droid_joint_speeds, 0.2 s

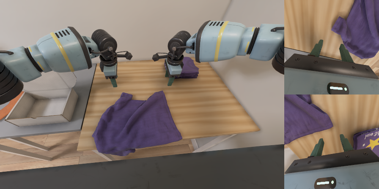R joints 123 28 -116 81 -80 69 -41, 587 -187 129, 7 0 -100, 100 0 7, 53. L joints 111 19 -94 75 -94 83 -33, 590 97 145, 9 1 -100, -100 -1 -9, 55. Torso joints 446. Base. Head -5 52. Camera 166 -6 552, 61 -5 -79, -9 -100 0

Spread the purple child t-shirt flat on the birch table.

[-0.11, 0.14, 0.40, 0.11, -0.32, 0.24, 0.11, 0.51, 0.06, 0.01, 0.08, 0.06, -0.04, 0.07, 0.03, 0.50, -0.051, 0.000, 0.000, 0.00, 0.00, 0.00]
